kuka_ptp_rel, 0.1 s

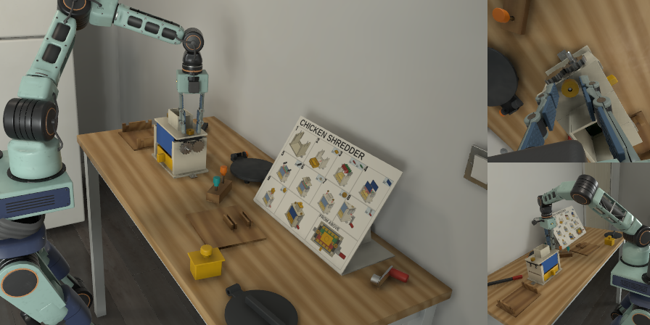R joints -56 47 -71 94 46 73 84, 530 89 173, 0 -1 -100, -95 30 0, 36. Torso joints 380. Base. Camera -181 -1383 827, 48 77 -43, 86 -50 7

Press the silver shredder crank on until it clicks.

; hold
